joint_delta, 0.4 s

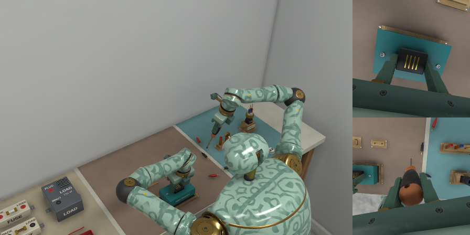R joints 151 54 -108 121 -104 106 -159, 453 -232 276, 29 1 -96, 14 -99 4, 33. L joints 109 18 -96 114 -129 100 59, 445 16 79, 19 -3 -98, -13 -99 1, 51. Torso joints 229. Base. Camera -365 853 1373, 56 -56 -61, -70 -72 2

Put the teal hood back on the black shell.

R500500500500500500500467 L495501497502495497503490 B500500500
